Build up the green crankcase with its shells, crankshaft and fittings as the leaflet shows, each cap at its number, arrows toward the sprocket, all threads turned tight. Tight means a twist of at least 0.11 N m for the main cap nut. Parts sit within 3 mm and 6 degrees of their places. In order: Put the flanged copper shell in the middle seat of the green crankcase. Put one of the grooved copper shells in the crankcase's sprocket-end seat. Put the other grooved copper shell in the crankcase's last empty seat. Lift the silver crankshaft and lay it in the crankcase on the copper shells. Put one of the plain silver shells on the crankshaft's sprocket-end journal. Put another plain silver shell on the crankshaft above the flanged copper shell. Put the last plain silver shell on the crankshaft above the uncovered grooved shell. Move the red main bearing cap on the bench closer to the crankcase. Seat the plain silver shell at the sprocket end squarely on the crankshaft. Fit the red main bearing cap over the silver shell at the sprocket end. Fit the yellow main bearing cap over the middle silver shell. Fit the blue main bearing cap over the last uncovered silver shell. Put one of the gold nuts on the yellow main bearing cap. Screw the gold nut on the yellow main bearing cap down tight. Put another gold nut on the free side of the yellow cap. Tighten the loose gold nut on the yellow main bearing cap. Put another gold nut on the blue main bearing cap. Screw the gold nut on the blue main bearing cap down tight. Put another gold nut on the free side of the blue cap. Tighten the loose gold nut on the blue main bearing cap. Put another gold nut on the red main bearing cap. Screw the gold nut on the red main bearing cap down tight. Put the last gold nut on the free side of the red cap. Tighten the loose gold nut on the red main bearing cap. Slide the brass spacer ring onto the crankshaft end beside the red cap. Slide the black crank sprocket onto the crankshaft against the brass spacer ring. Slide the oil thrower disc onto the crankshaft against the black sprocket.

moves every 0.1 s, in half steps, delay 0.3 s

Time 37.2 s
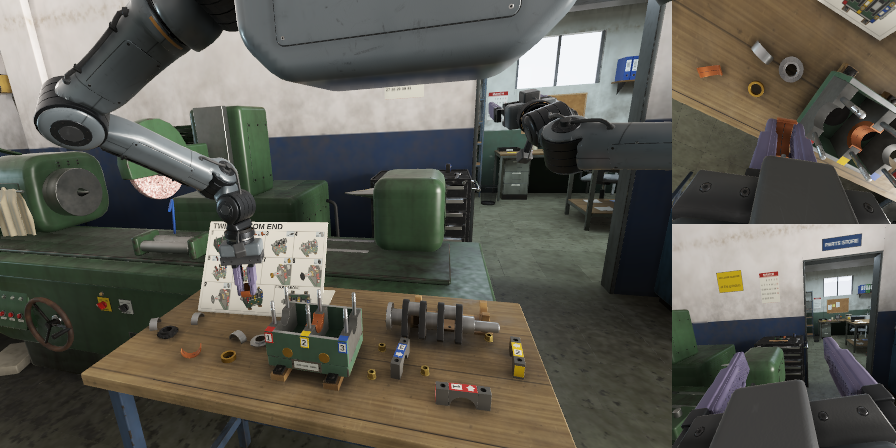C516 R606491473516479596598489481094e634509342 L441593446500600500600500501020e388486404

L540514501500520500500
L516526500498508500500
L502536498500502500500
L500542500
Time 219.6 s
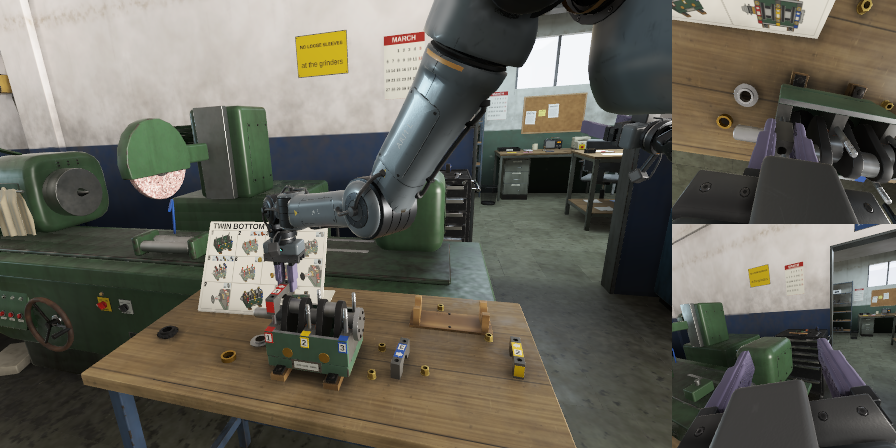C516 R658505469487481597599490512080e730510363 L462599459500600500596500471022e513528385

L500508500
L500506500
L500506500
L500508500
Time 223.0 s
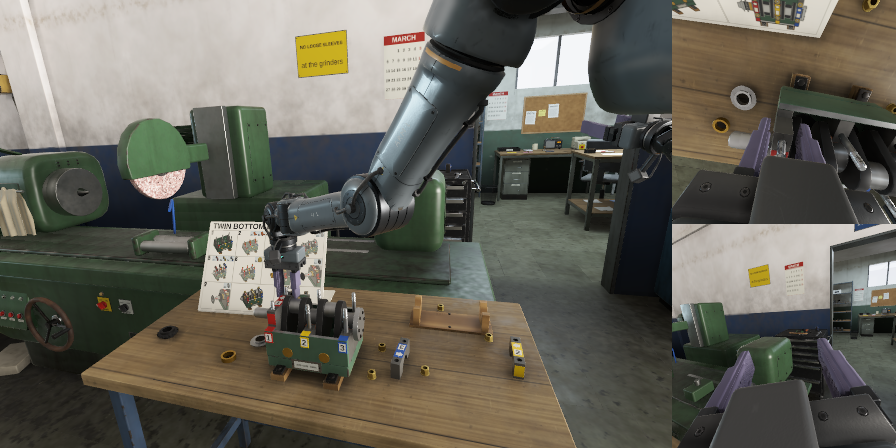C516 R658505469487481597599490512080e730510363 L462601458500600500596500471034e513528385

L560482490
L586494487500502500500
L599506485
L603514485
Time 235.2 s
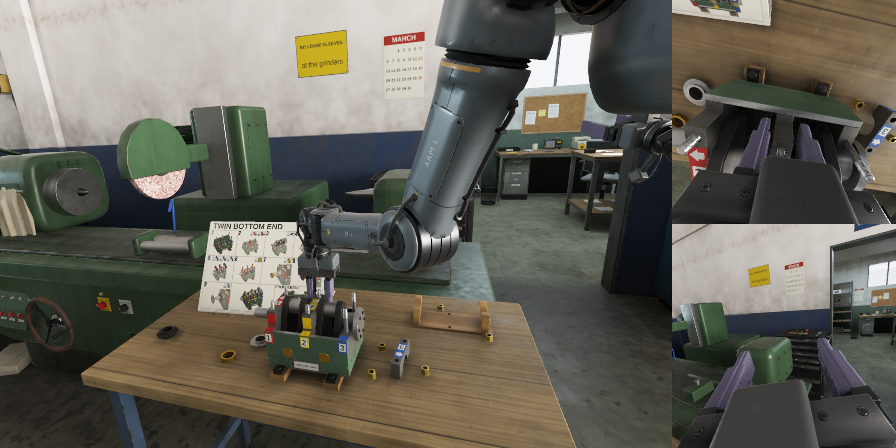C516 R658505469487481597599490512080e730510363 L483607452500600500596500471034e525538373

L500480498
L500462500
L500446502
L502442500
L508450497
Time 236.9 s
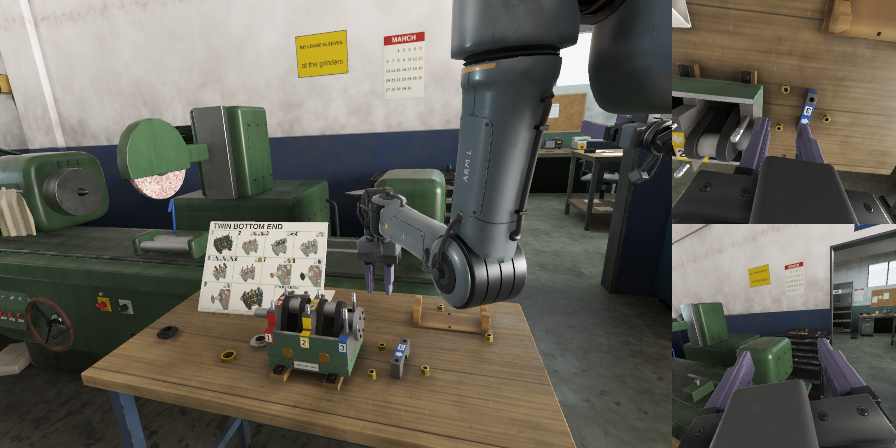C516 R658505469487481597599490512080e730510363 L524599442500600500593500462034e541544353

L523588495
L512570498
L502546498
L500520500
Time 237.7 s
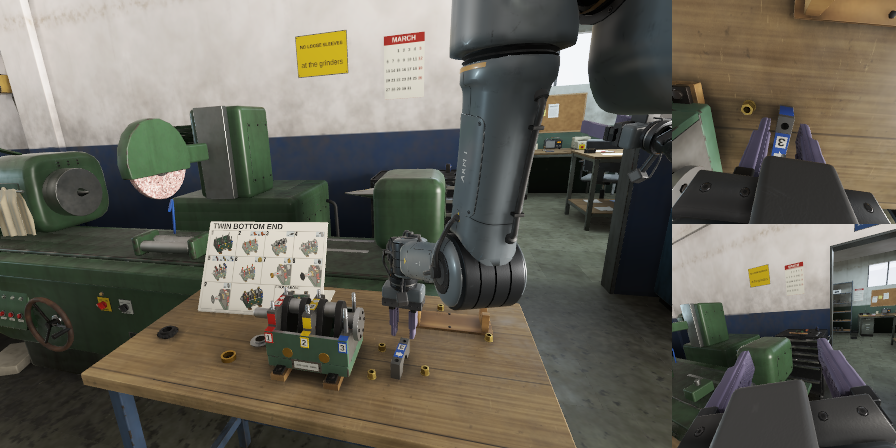C516 R658505469487481597599490512080e730510363 L534624440500600500592500460034e540544353

L503514504
L505524507502500502500
L503532506
L502534502500500500500
L502530500
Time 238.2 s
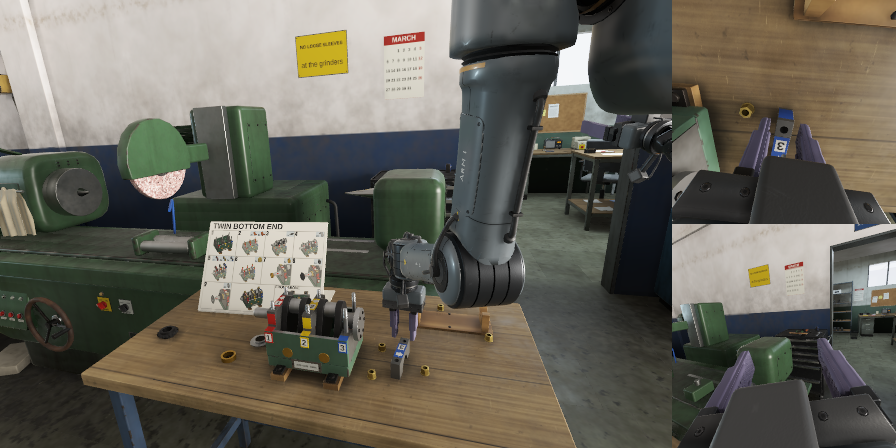C516 R658505469487481597599490512080e730510363 L535627441500600500592500460034e539544354

L502524500
L500514498
hold
hold
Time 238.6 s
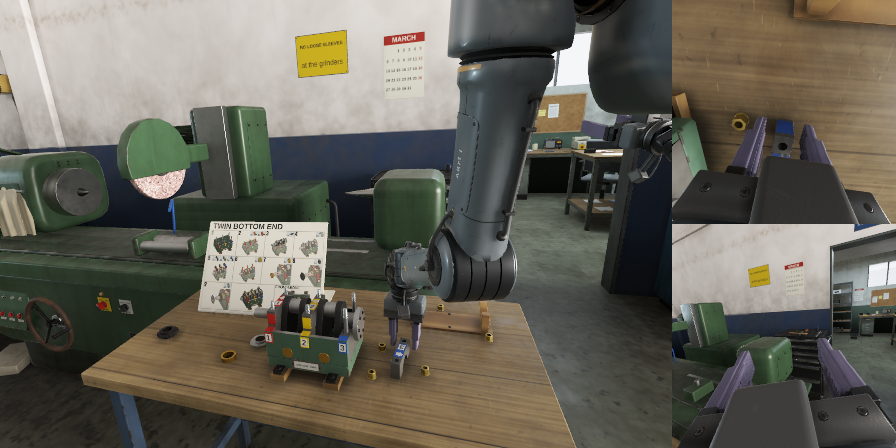C516 R658505469487481597599490512080e730510363 L535634441500600500592500460044e539543358

L500500500500500500460
L500500500500500500460
L500500500500500500460
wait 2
L500500500500500500467
hold
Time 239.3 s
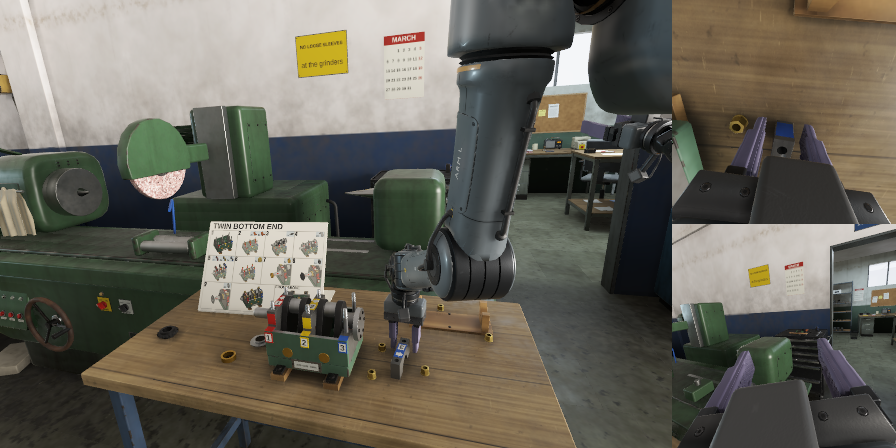C516 R658505469487481597599490512080e730510363 L535634441500600500592500460044e539543358

hold
L500496500
L500476502
L498452500500496500500
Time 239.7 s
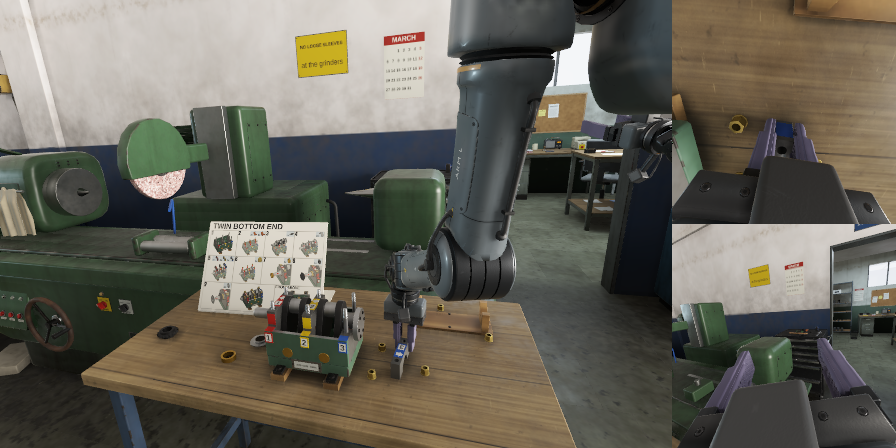C516 R658505469487481597599490512080e730510363 L535634441500600500592500461022e539543358

L490426497500476500500
L483410494500456500500
L473416488498438500500
L470432486498426500500
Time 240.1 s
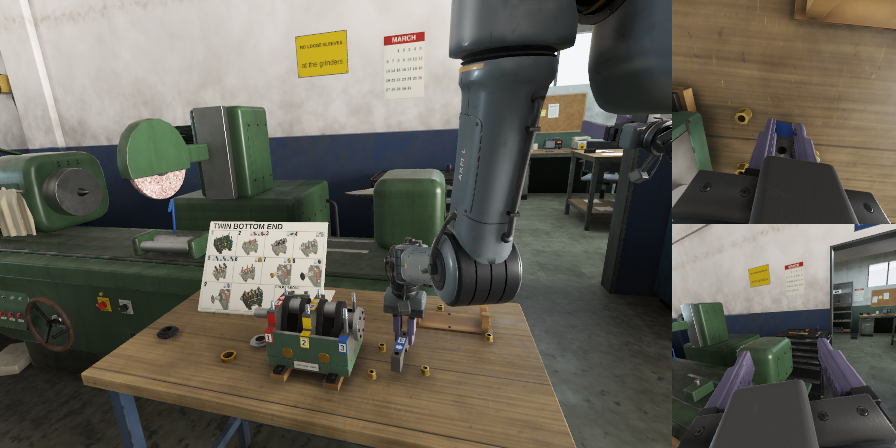C516 R658505469486481597599490512080e730510363 L534625440500600501595500468022e540544353

L468446486500420502500
L468454486498420502500
L468460484498422500500
L468462486500420500500
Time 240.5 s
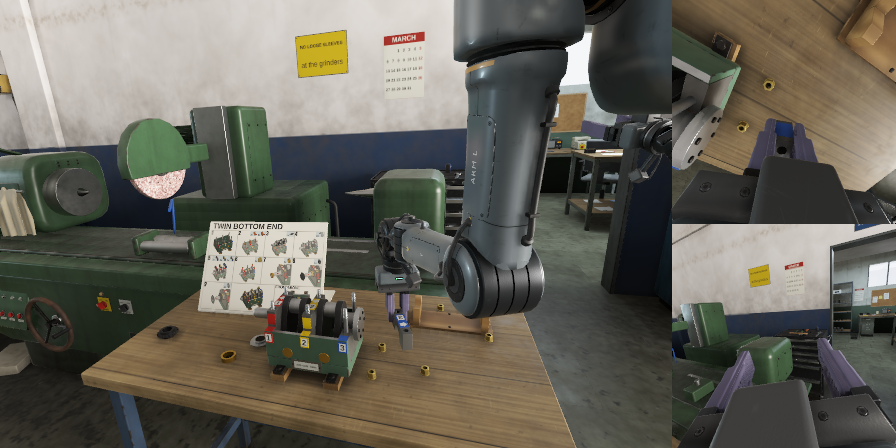C516 R658505469486481597599490512080e730510363 L529611438500600501599499513022e542544349

L470466484500422500500
L470470484498422500500
L468472486498422500500
L468472486500422500500
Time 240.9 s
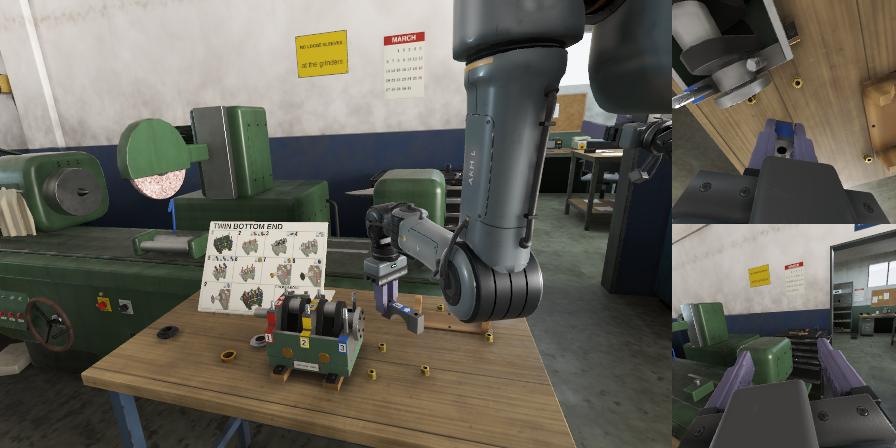C516 R658505469486481597599490512080e730510363 L522602434500600501573499569022e540544346

L468474486500422500500e465496504
L468476484498422498500e461496505
L468474486500422498500e459496503
L468474486500420500500e458494499
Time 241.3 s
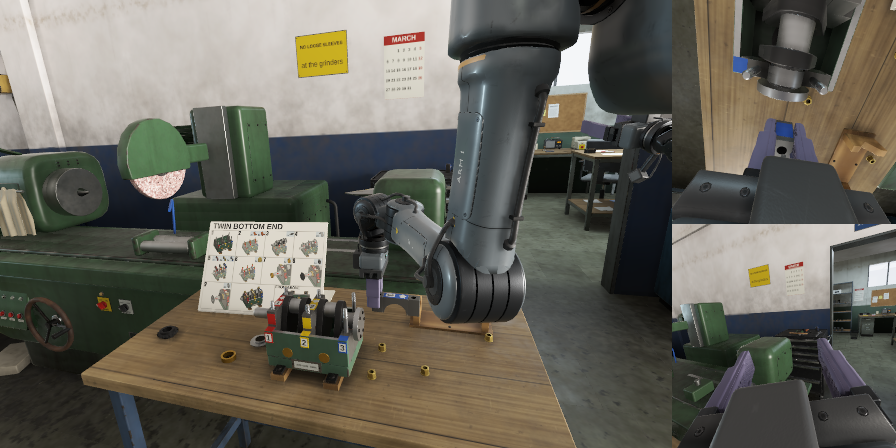C516 R658505469486481597599490512080e730510363 L515597431499600501520499598022e535544345

L470476484500422500500e458492499
L470476484500422498500
L468476484500422498500
L468480486500424498500
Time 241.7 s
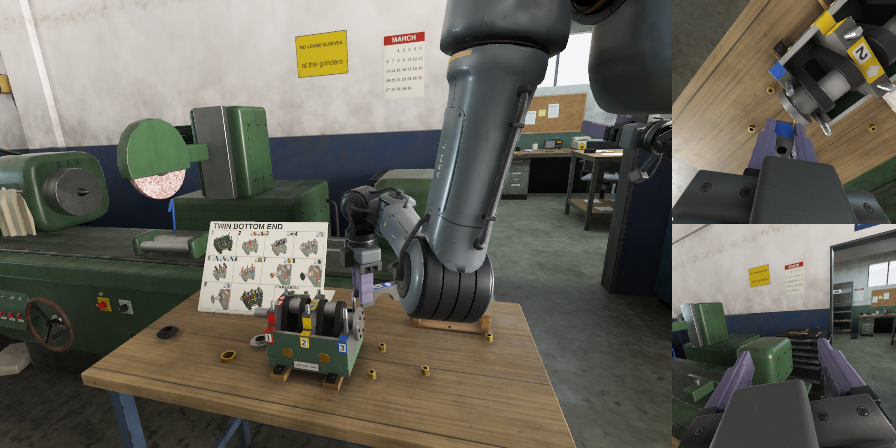C516 R658505469486481597599490512080e730510363 L507591427499600500453499588022e524542345

L472484486500428498500e483494494
L477490489500438498500
L485502492502460500500
L490510497502482500500e516506498
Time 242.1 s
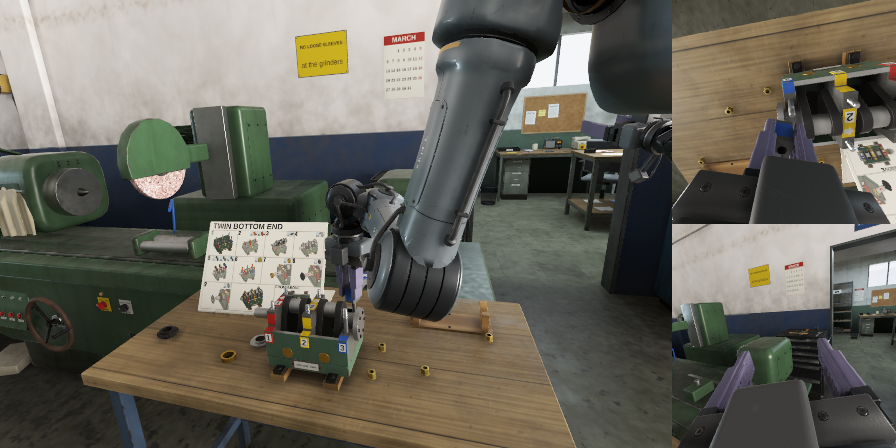C516 R658505469486481597599490512080e730510363 L500587423500600500412500547022e517540344

L498508500e518506498
L500500502502498500500
hold
hold
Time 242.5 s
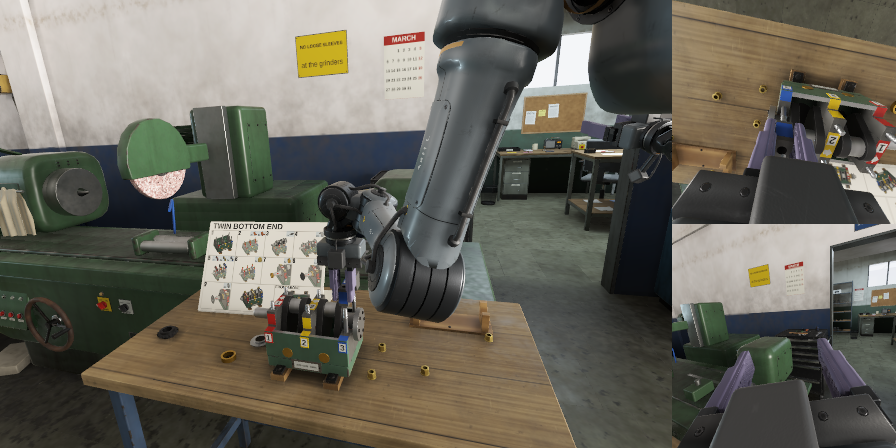C516 R658505469487481597599490512080e730510363 L498589422501600500404501529022e518541344

hold
hold
L500500500
L500504500504502499500
L500506500
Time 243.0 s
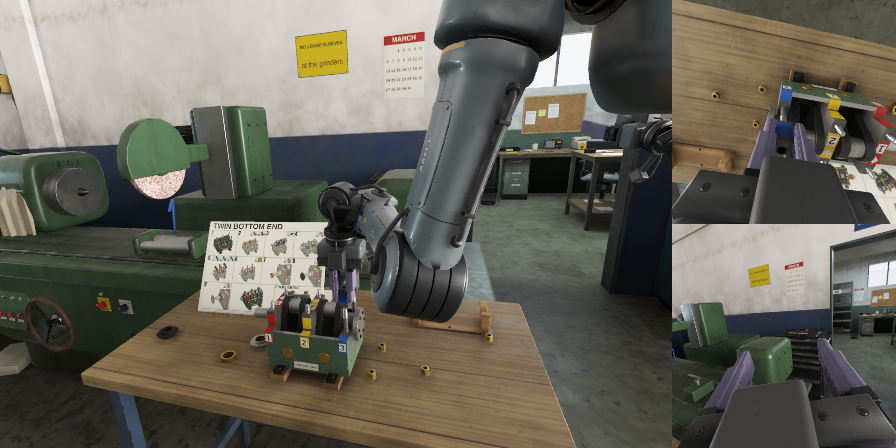C516 R658505469487481597599490512080e730510363 L498589422500600500404500529022e518541344

L500506500
L498506502
L500508502
L502508500
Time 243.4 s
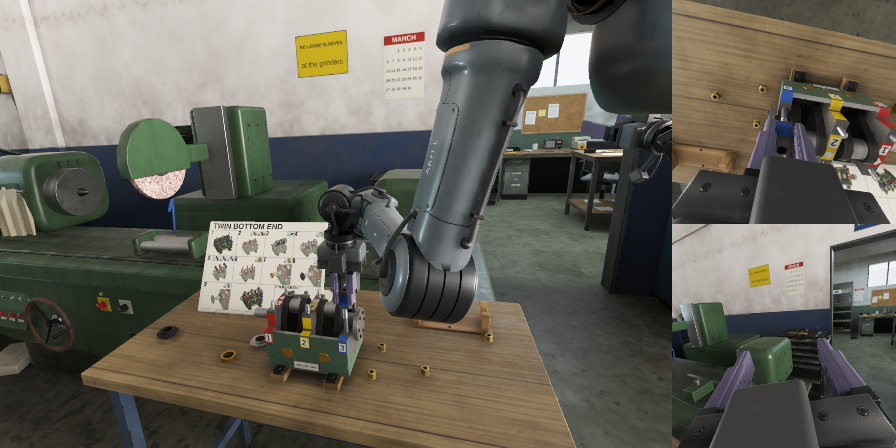C516 R658505469487481597599490512080e730510363 L498590422501600501405500530022e521541344

L500508500
L500508500
L502508500
L500508500
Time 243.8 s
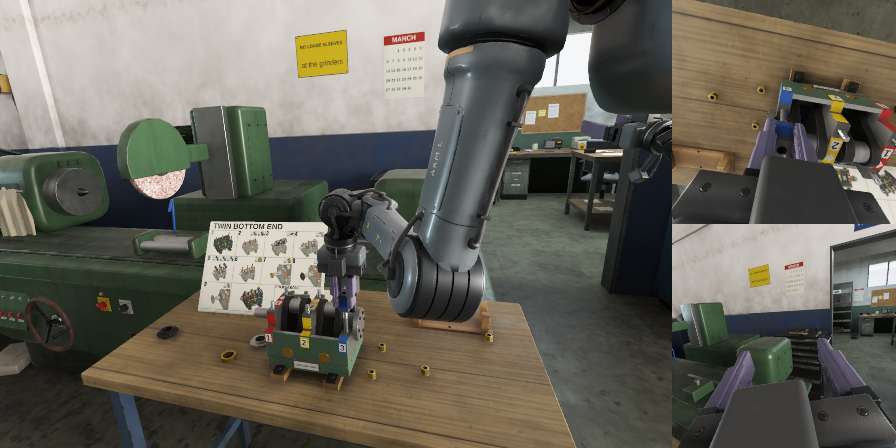C516 R658505469487481597599490512080e730510363 L498592422500600502404500530022e523542345

L500508500
L502506502
L502508502502500500500
L500508500
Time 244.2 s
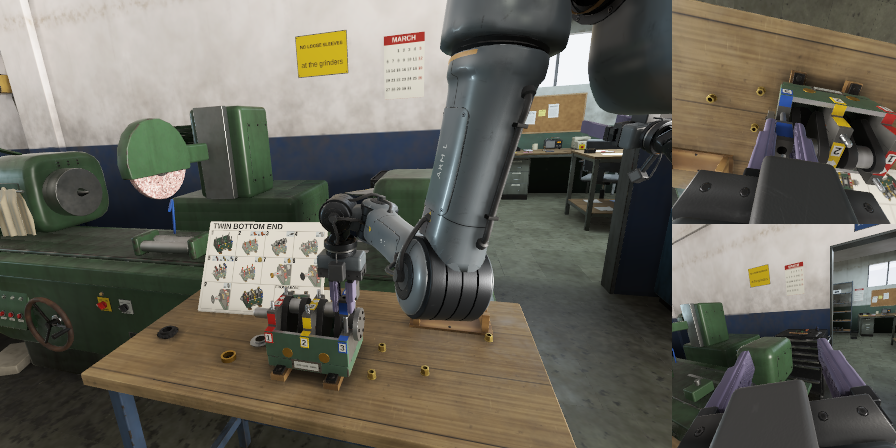C516 R658505469487481597599490512080e730510363 L497595422501600501404500529022e526543345

L500508500
L500508500
L500508500
L500506500
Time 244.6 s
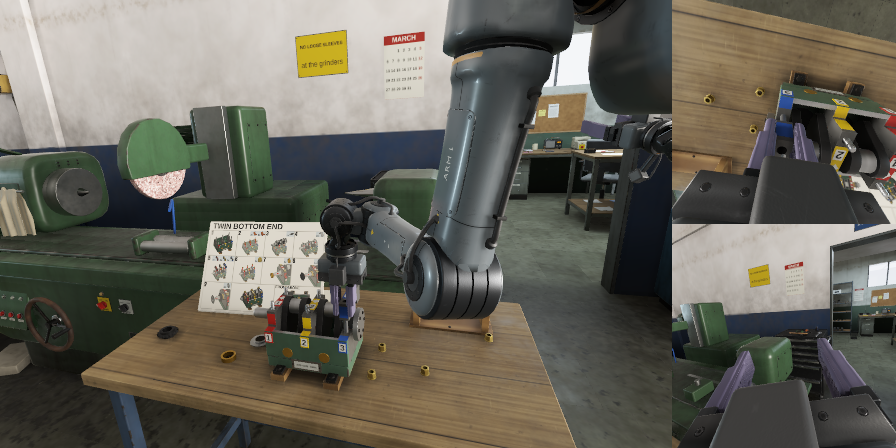C516 R658505469487481597599490512080e730510363 L498598422500600501404500529022e530543347

L500506502
L502508502
L502508502
L500508500
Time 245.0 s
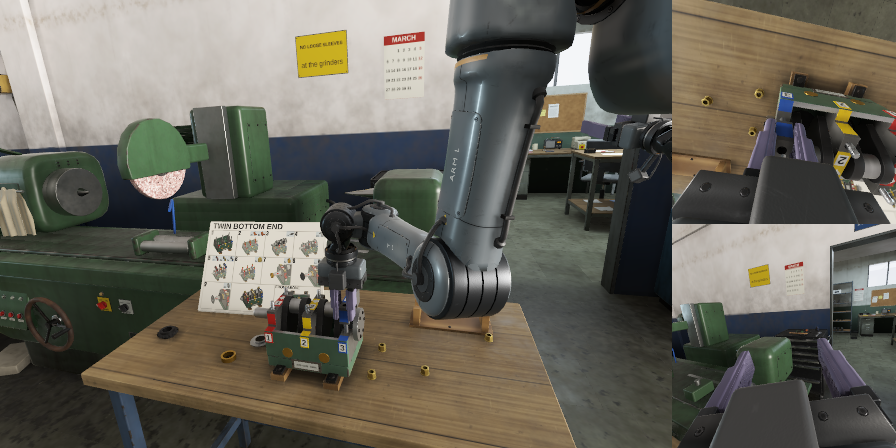C516 R658505469487481597599490512080e730510363 L498600422500600501404500529022e532543348

L500508500
L500508500
L500506502
L500506502
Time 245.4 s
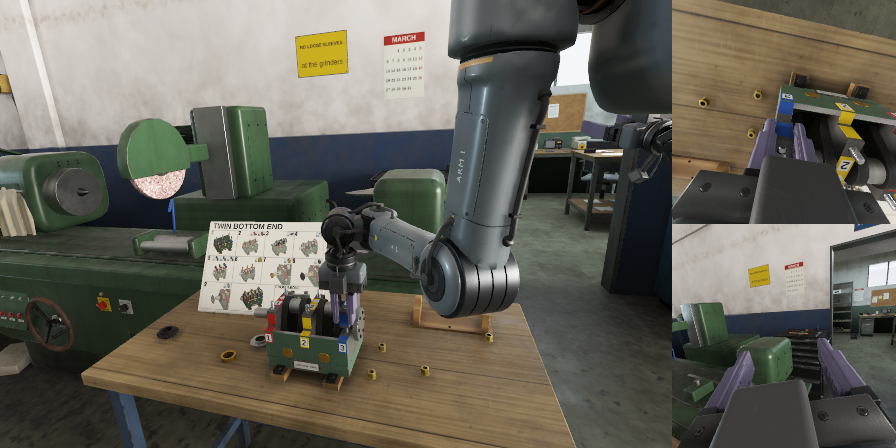C516 R658505469487481597599490512080e730510363 L498603422500600501404500529022e536544350

L500508500
L500508500
L500506500
L500506502
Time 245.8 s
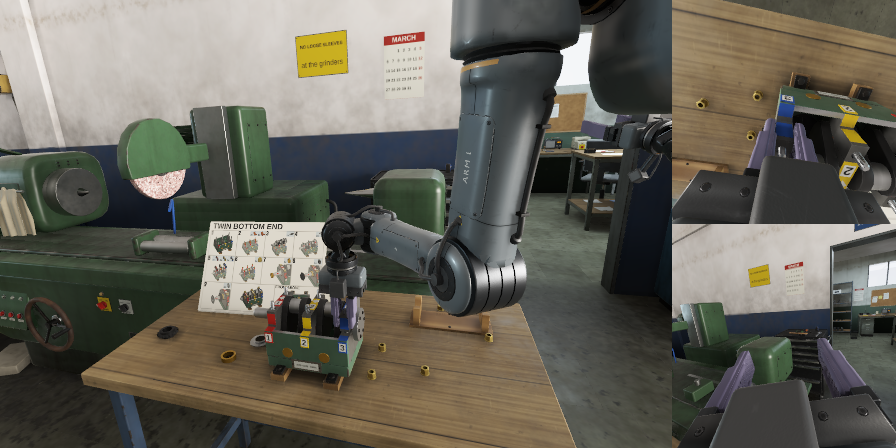C516 R658505469487481597599490512080e730510363 L498605422500600501404500529022e539544351

L500508502
hold
L500496500
hold
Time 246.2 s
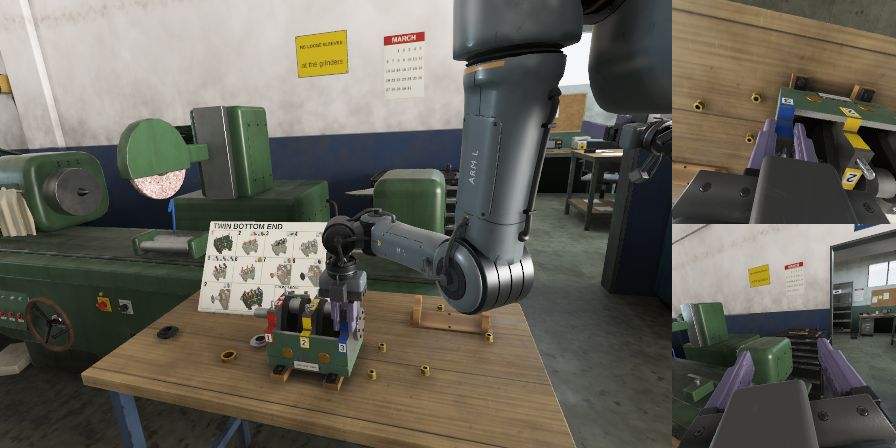C516 R658505469487481597599490512080e730510363 L498607422501600502404500530022e541544352

hold
hold
hold
hold
L500500502500500500512
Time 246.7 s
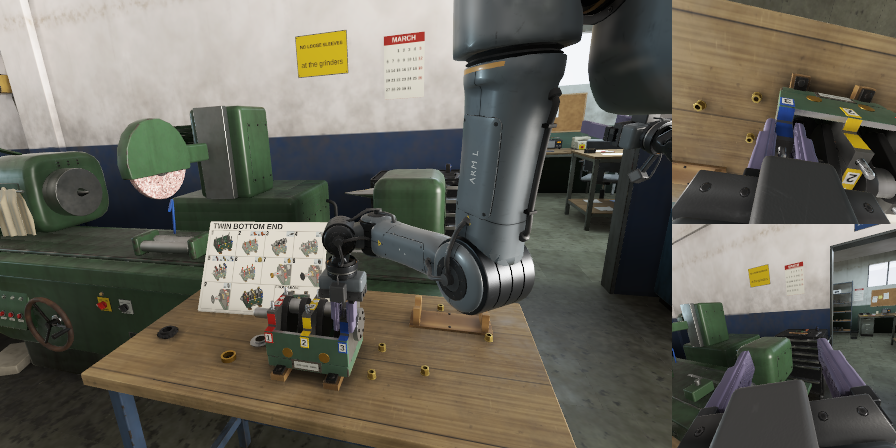C516 R658505469487481597599490512080e730510363 L498607422500600502404500529022e541544352

hold
hold
hold
hold
hold
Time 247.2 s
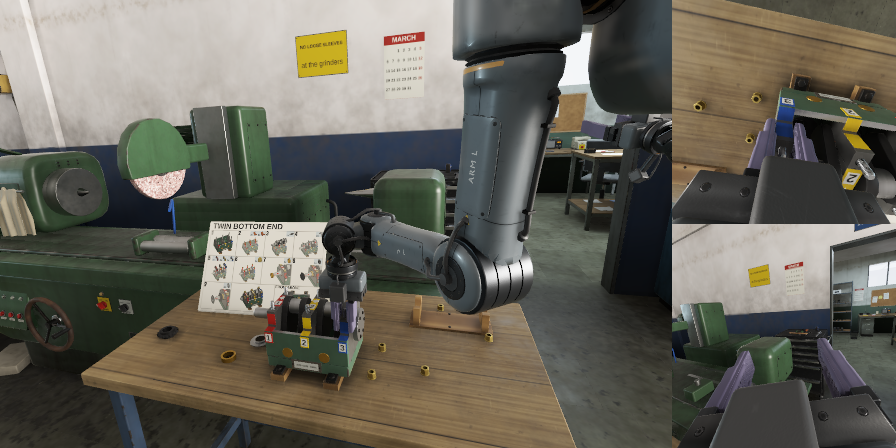C516 R658505469487481597599490512080e730510363 L498607422500600501404500529022e541544352

L502490500
L500470502
L498452500
L498442500
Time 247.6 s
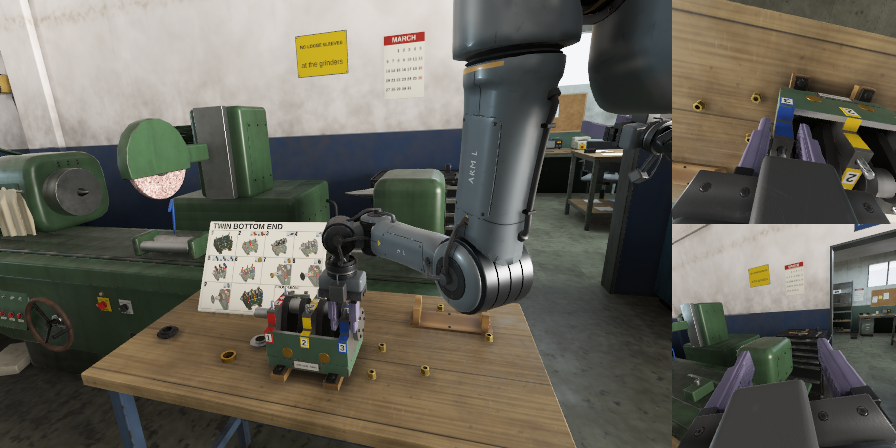C516 R658505469487481597599490512080e730510363 L498606422500600501404500529034e541544352

L510444503500506500500
L527458508500518498500
L551480513498534498500
L578500522498552500500
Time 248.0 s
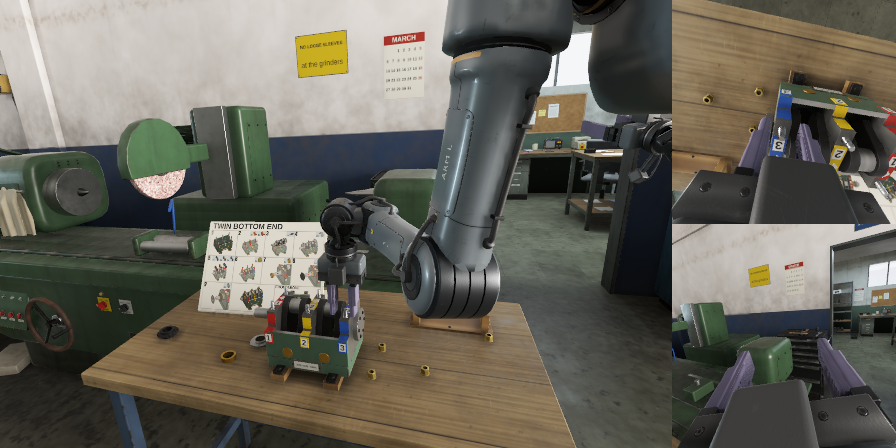C516 R658505469486481597599490512080e730510363 L498594423499600502405499531034e525542345

L595516529500564500500
L601526529500568500500
L599530529500570500500
L597534529500568500500
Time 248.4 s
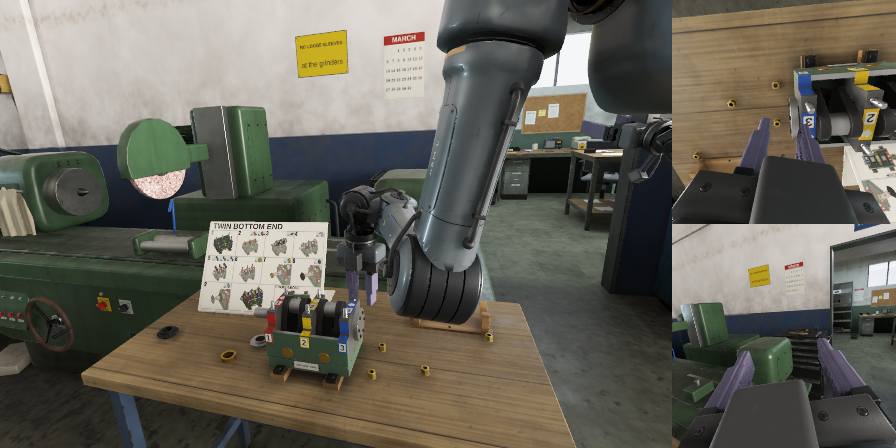C516 R658505469487481597599490512080e730510363 L514593427500600501423500563034e526542345

L597536529500566500500
L597538529500566500500
L595538529500566500500
L595540529500566500500
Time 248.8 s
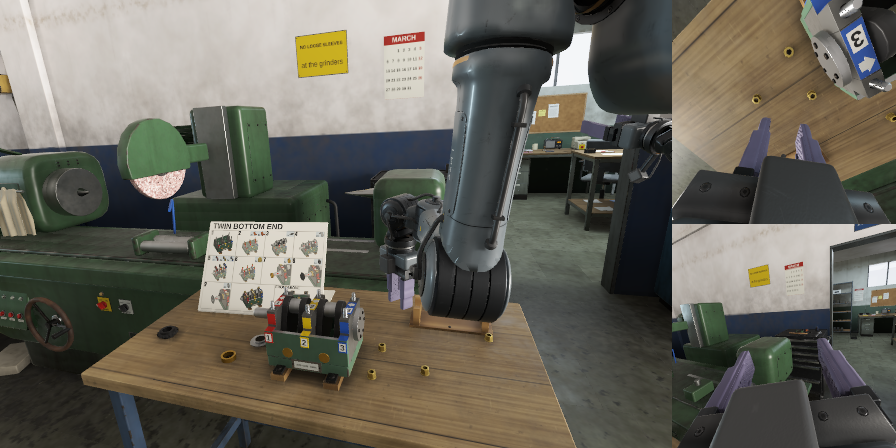C516 R658505469487481597599490512080e730510363 L533599432500600500459500591034e533544347

L595540529500566498500
L595542529500566498500
L593542528500566500500
L593542526500564500500
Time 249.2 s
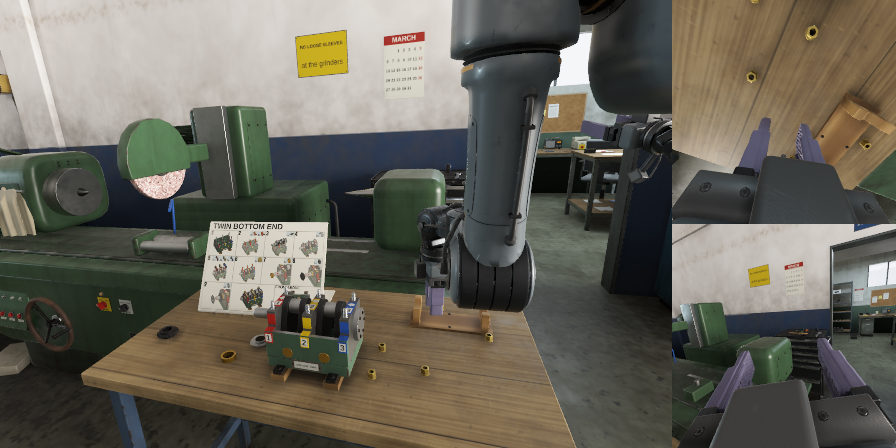C516 R658505469487481597599490512080e730510363 L557609440500600500516500599034e546544353

L593544526500564498500
L591546528500562498500
L578544524500554498500
L554536517500538500500
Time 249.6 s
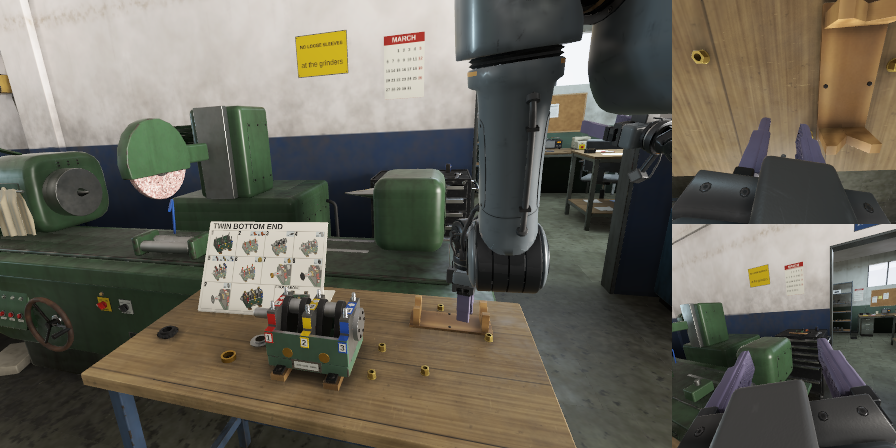C516 R658505469487481597599490512080e730510363 L578619446500600500562500578034e554541362

L531526508500522500500
L523514511500510498500
hold
hold
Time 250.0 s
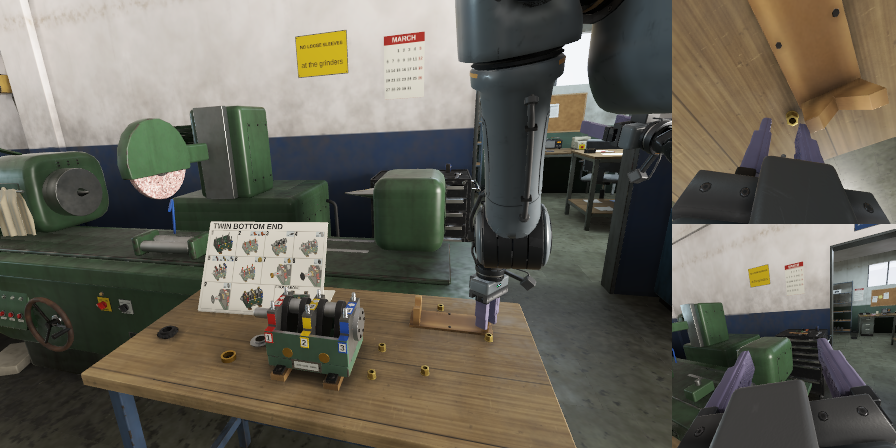C516 R657505469487481597599491512080e730510363 L590626448499600499583502556031e560538371

L513504512502500498500e497500506
Le489500509
Le482498514
Le480496518
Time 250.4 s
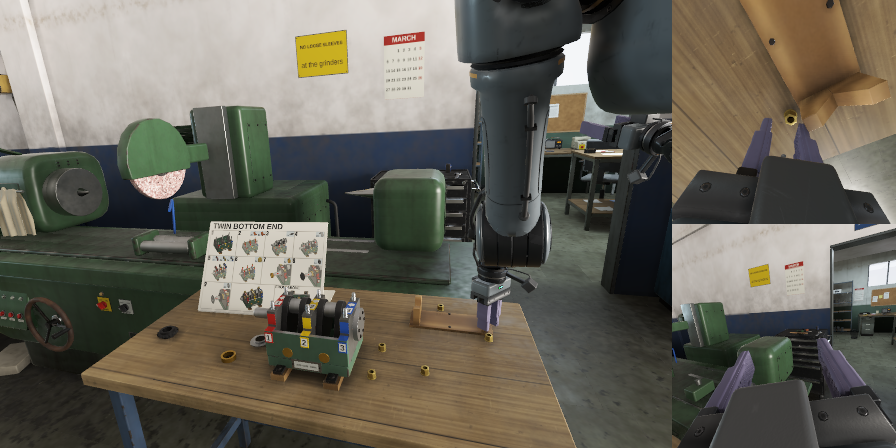C516 R658505469487481597599491512080e730510363 L590626448499600499584501555030e560538371

Le481496520
Le483496524
L514504514500500498506e482494526
L511504511500490498500e491492523
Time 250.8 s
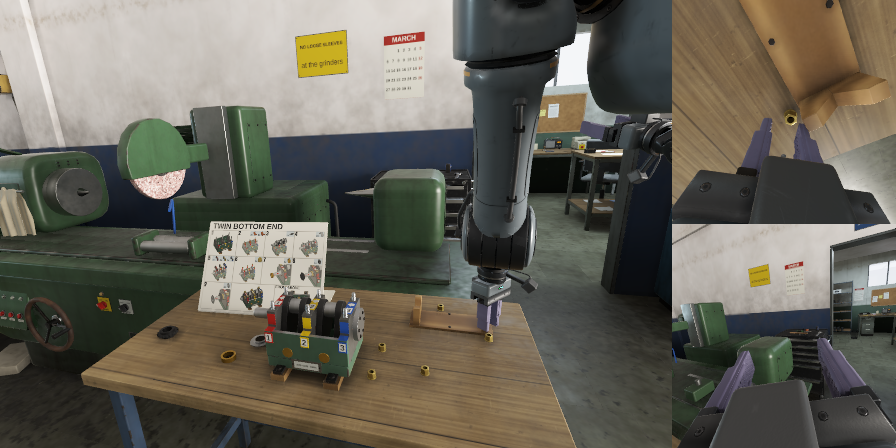C516 R658505469487481597599491512080e730510363 L590627448499600499584501555031e555539372

L507506511502478498500e502494512
L510512515502466498500
L508520517502458498500
L501526506500466500500
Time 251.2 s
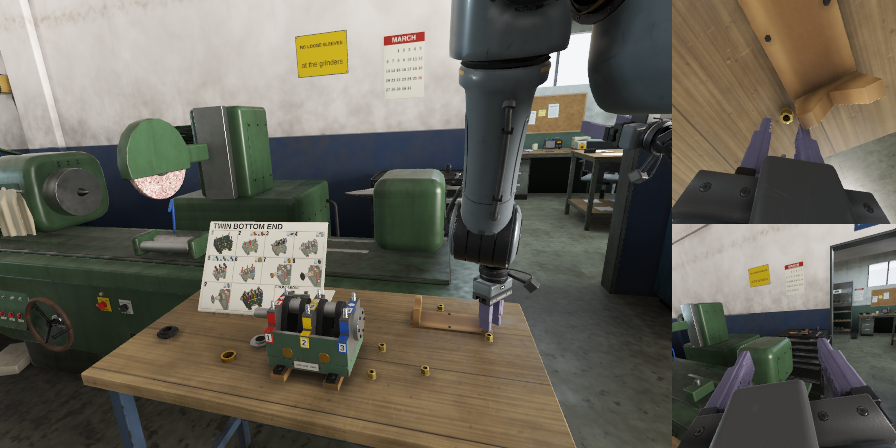C516 R658505469487481597599490512080e730510363 L592627449500600500580500560036e552538375

L498534502500480500500
L496536503500490500500
L492536501
L492528497
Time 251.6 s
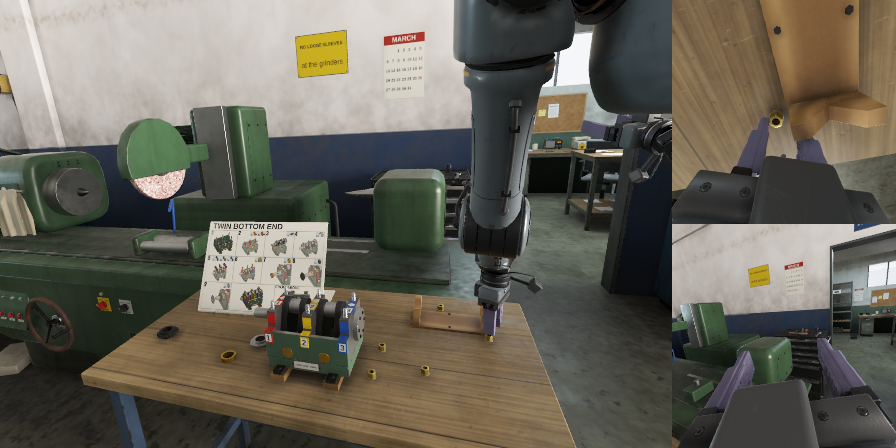C516 R658505469487481597599490512080e730510363 L594632451501600501564498577037e556536379

L491530495
hold
hold
L485516490
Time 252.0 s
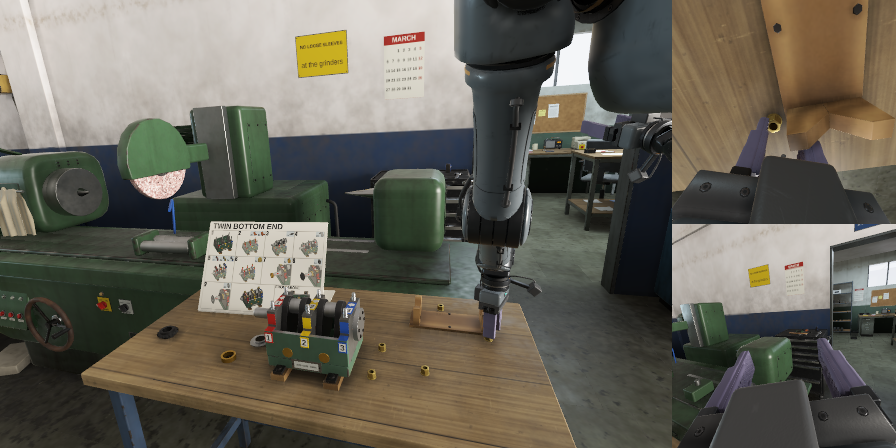C516 R658505469487481597599490512080e730510363 L595634452500600499562500578038e558534382

L478502485506500497500
L474488482
L470478484504498501500
L472480494
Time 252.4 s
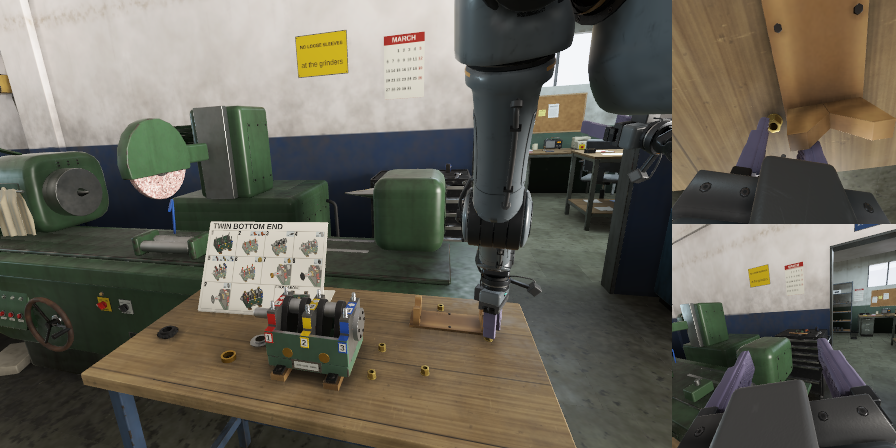C516 R659505470487481597599490512080e730510363 L595634452501600500563500578037e558535381

L477486505
hold
hold
L472500513502496502500
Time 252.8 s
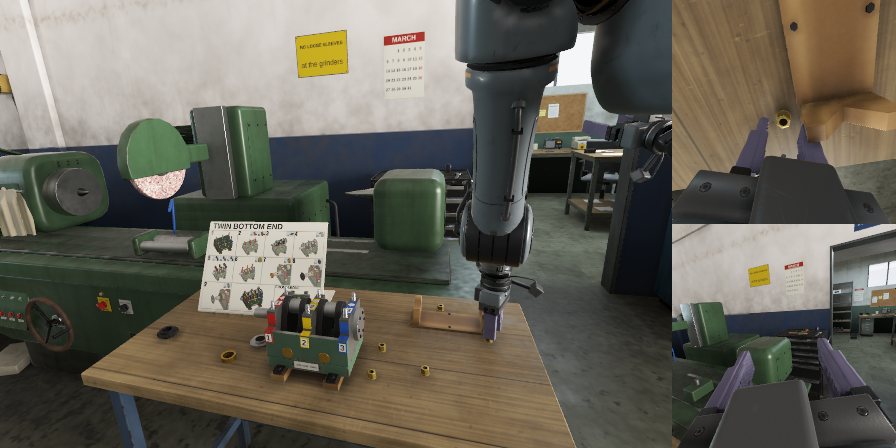C516 R659504469486481597599490512080e730510363 L593632448501600501564499577038e554538374

L464510515
L461522517502496502500e489494523
L462530515e494492529
L489498505500500502500
L489498505
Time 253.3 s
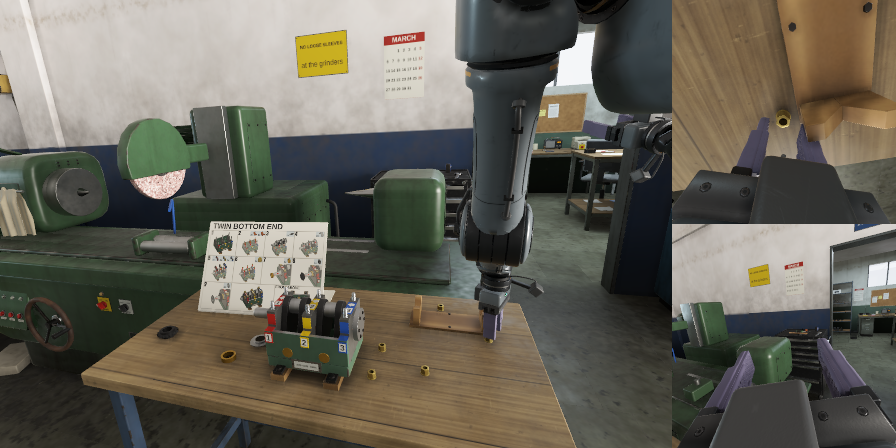C516 R659505469486481597599490512080e730510363 L593632448501600501565498576037e554538375

hold
hold
hold
L494482501
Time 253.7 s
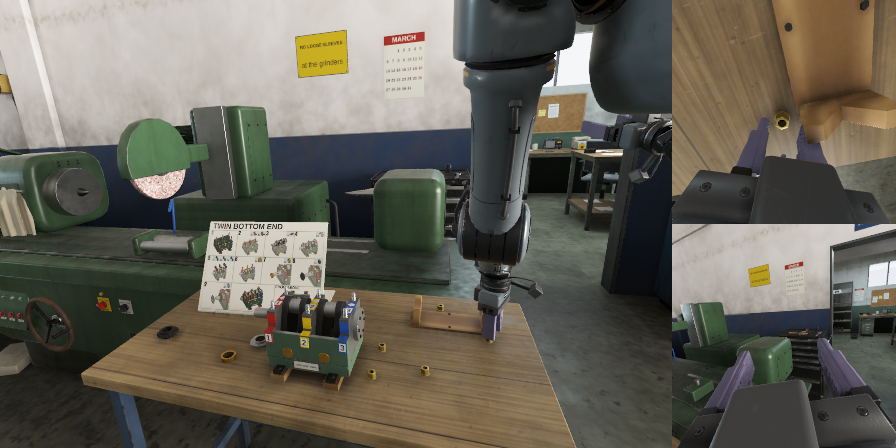C516 R658505469486481597599490512080e730510363 L593632448502600502566498575037e554538375

L499468496
L498462498502504500500
L498464498500516500500
L498470500500536502500
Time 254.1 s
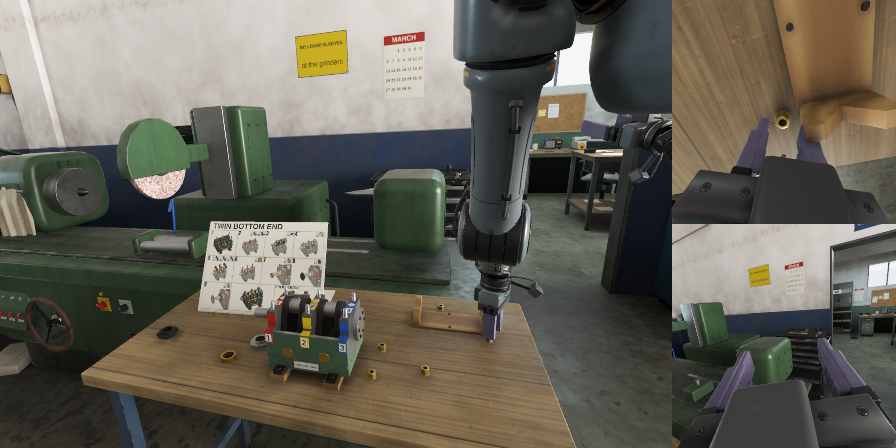C516 R658505469486481597599490512080e730510363 L593631448501600501566498575037e554538374

L496476501500554502500
L494482501498566502500
L494488501498572502500
L494492501498572502500
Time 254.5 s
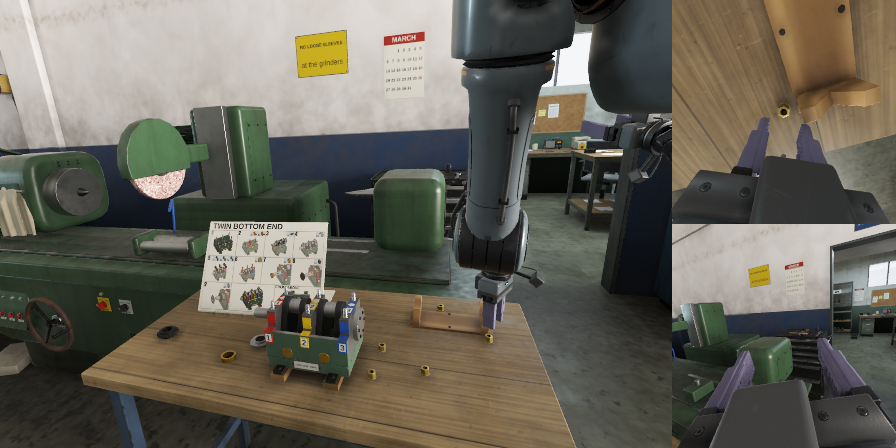C516 R658505469486481597599490512080e730510363 L593623448501600502575498566037e551540371

L494496501498570502500
L492498501498558500500
L494502501498544500500
L500512502500524500500
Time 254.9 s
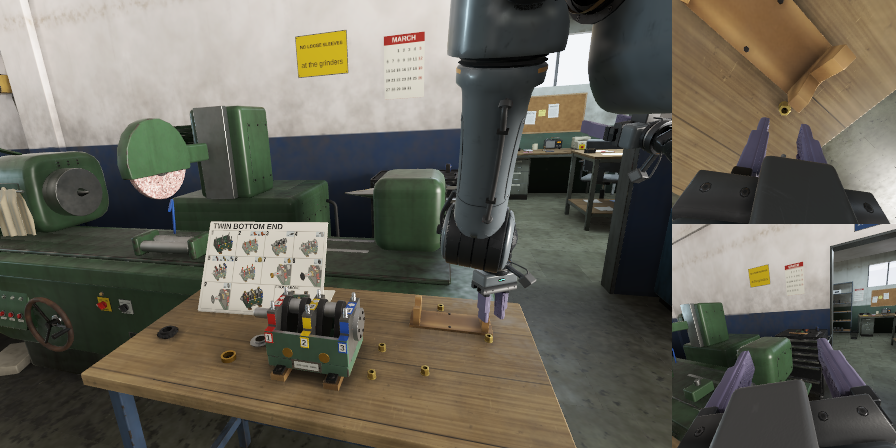C516 R658505469486481597599490512080e730510363 L591620448500600501599500511037e546539375

L501524504e499490522
L499530504
L499526506
L502516502
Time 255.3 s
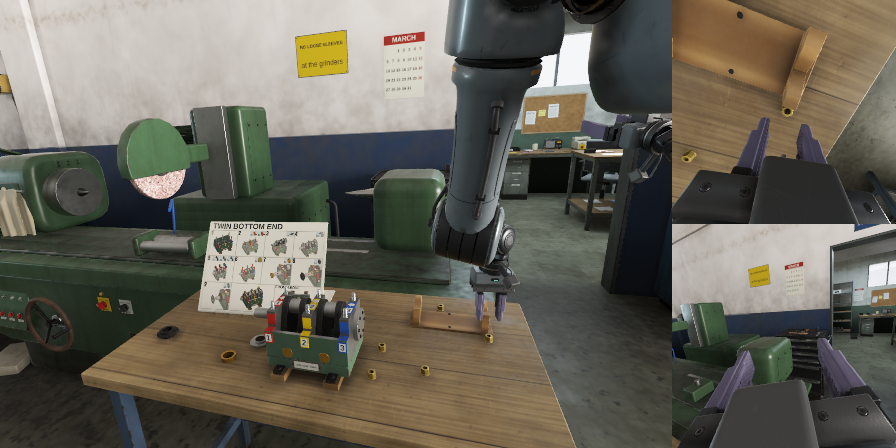C516 R658505469487481597599490512080e730510363 L590622448500600501599501484037e545537379

L502504500
hold
hold
L502514498498500500500
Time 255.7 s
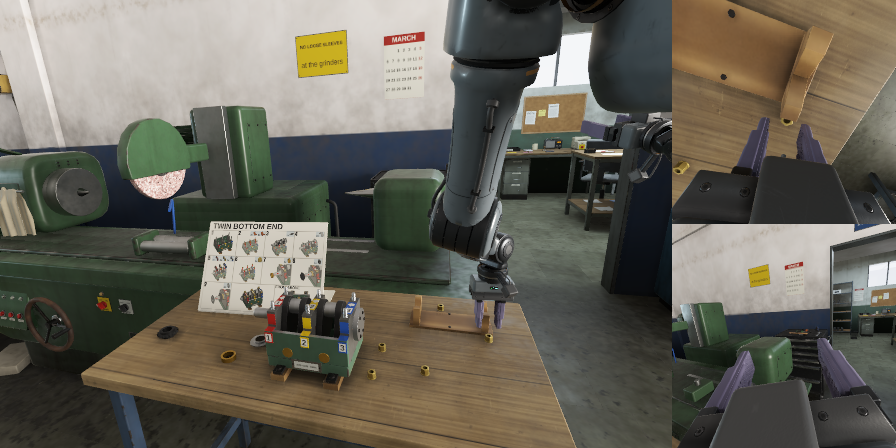C516 R658505469487481597599490512080e730510363 L591627449500600501599501484037e546536381

L506528499498502500500
L506534499
L502534500
L500532500
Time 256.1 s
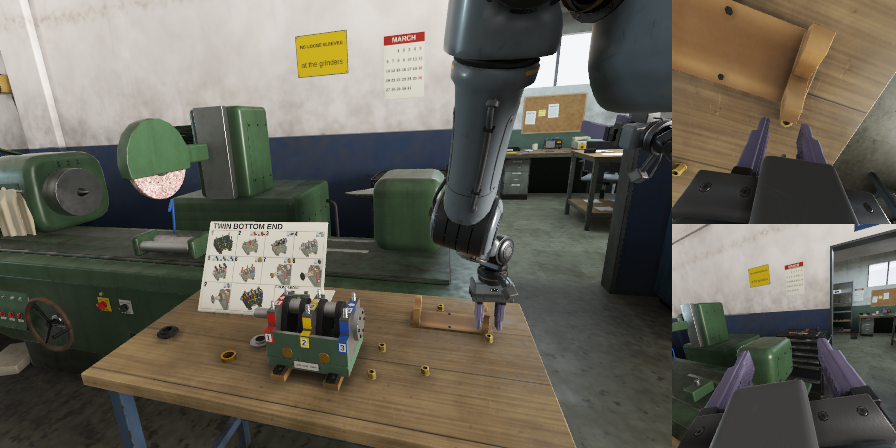C516 R658505469487481597599490512080e730510363 L591630449500600500599500483037e547535383

L500524500
L502514500
hold
hold
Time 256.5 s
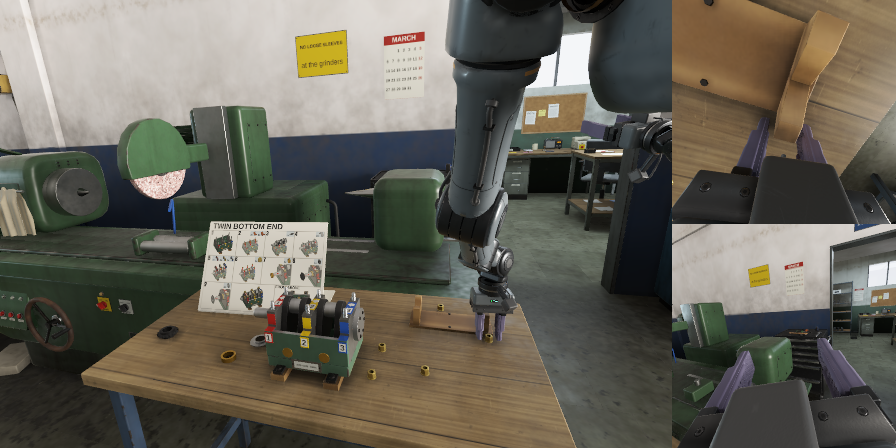C516 R658505469487481597599490512080e730510363 L591636449500600500599500483037e550533386

hold
L498500500500500500464
hold
hold
hold
